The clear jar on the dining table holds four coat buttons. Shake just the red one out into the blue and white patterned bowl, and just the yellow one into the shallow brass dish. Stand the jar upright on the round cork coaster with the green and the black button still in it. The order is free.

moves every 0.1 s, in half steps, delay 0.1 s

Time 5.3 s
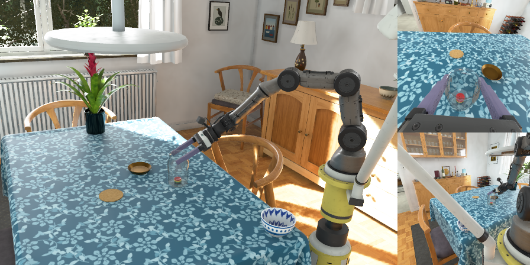C521 R487655575418553478473499596070e586571567

hold
hold
hold
R502506499
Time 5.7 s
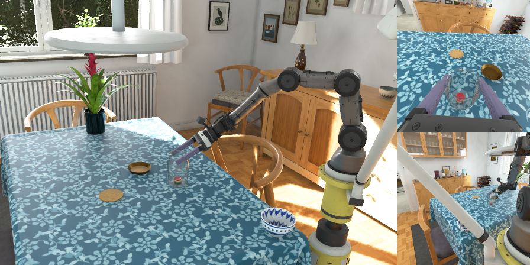C521 R487655575418553478473499596070e586571567

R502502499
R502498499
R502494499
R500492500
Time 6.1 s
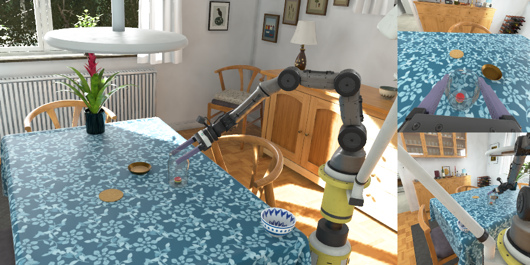C521 R487654575418553478473499596068e587570567

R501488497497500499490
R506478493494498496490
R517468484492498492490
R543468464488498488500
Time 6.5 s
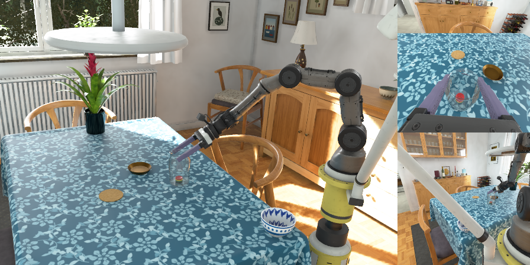C521 R489650573420555475472503596068e588566567

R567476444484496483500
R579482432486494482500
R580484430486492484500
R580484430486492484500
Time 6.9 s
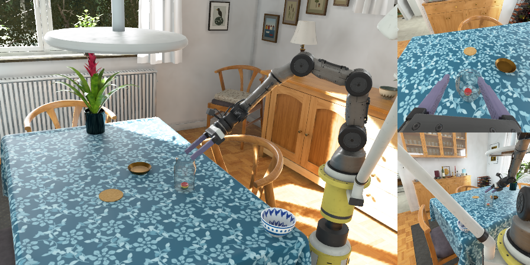C521 R505645559428561467470517594069e597554561

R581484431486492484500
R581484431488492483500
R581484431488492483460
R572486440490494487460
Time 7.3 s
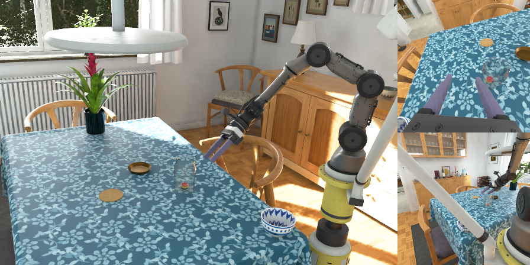C521 R523641545438565457469529590049e607545555

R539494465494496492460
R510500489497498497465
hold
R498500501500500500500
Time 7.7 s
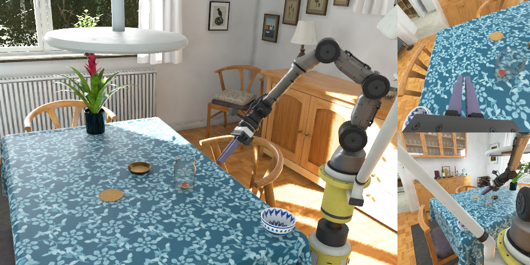C521 R528640540440566455468532589000e610543554

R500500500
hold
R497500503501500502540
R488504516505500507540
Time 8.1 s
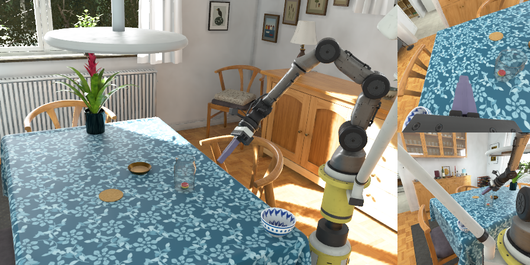C521 R528640540440566455468532589000e610543554

R476508535509502511540
R463512554514502518540
R453510567517502523540
R449510573519502524538
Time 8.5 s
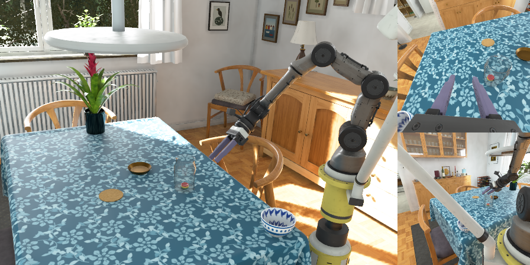C521 R520642551431562462466519592057e607549557

R451510572519502524500
R458508562516502521500
R466508552514502516500
R476508535509502509500
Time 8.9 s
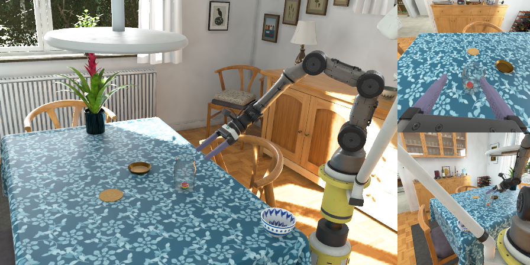C521 R511644565422555469465502594080e603556562

R487510519
R493506510501502502500
hold
hold
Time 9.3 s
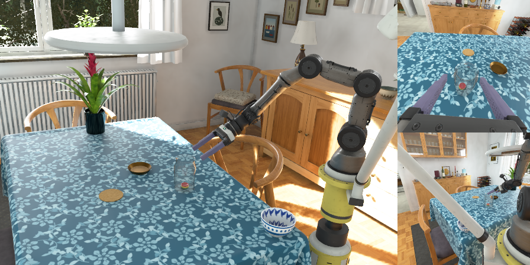C521 R509646568421554471466500594080e602558563

hold
hold
R489508500
R476516500
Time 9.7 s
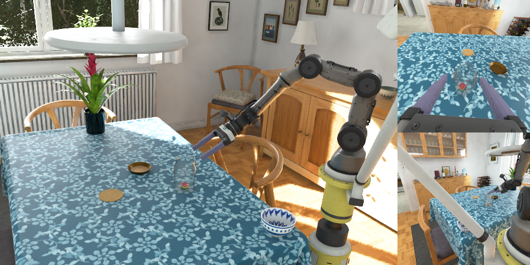C521 R508646568421554471466500594080e601559564

R465524496501498502500
R459528492
R459528487500500500500
R462524488
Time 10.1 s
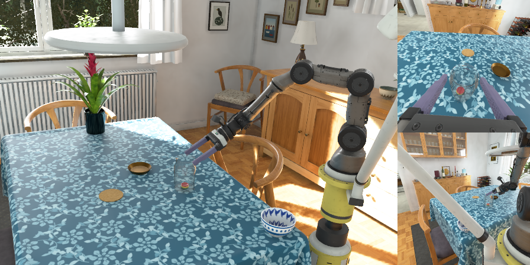C521 R499652566421553470465500594080e594565564

R469520490
R479514492
R487508495
R492506497
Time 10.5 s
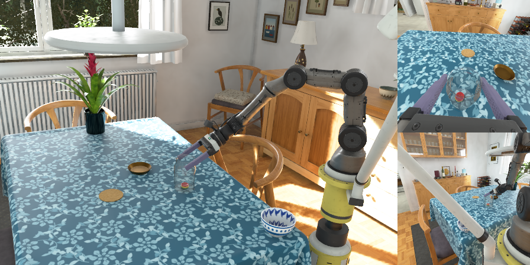C521 R494655564421553471465500594080e590569564

hold
hold
R500500500
hold
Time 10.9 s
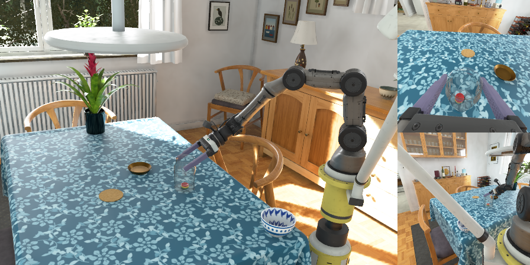C521 R494656564421553471465500594080e590569564

R500500500500500500460
R500500500500500500460
R500502500500500500460
R502508499499500498490
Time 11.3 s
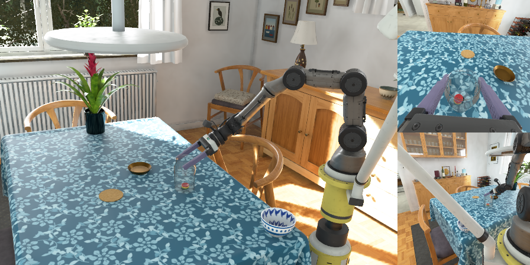C521 R493655564420553471465499594070e590569564

R502508499501500497490
R502508499501500497490
R502510499499500498490
hold
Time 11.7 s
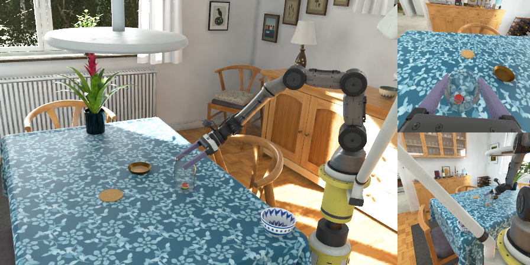C521 R493655564420553471465499594069e590569564

hold
hold
hold
R504506498
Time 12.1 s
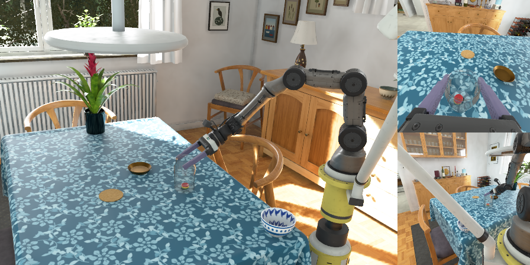C521 R493655564420553471465499594069e590569564

R504504498
R502500499
R502496499
R502494499
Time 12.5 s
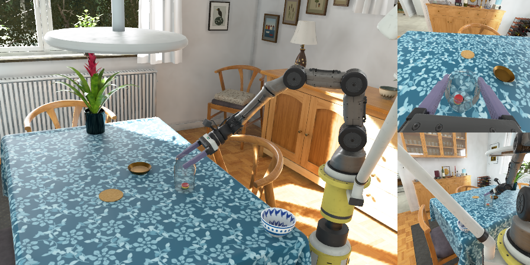C521 R493654564420553471465500594067e590568564

R502494499499500498490
R500492500500500500490
R498490501500500500490
hold
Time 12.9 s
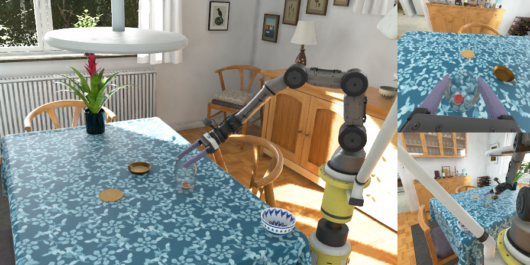C521 R494653564421554471465500594067e590567564

hold
hold
hold
hold
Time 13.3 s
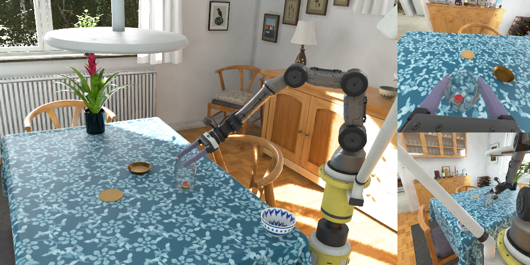C521 R494653564421554471465500594067e590567564

R500484500
R502470499
R508466494499500498500
R520472485495498493500
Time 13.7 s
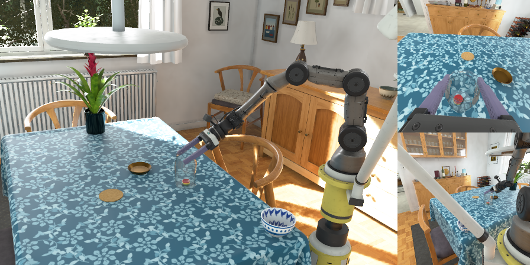C521 R494648563421554471465500594067e592563563

R546474465490498487500
R570476445485496480500
R581480436485496480500
R582484433486494482500
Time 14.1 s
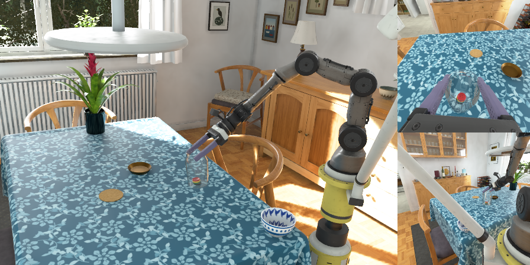C521 R508643553429560464464514592067e600553559

R584484432486494484500
R584484432488496483500
R584484432488496483500
R583484435487494481500
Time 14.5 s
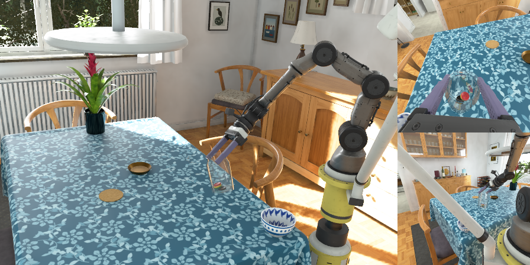C521 R526640539438565456464526590067e611544553

R582484433487494481500
R584484432488494483500
R584486432488494483500
R585490434487494481500
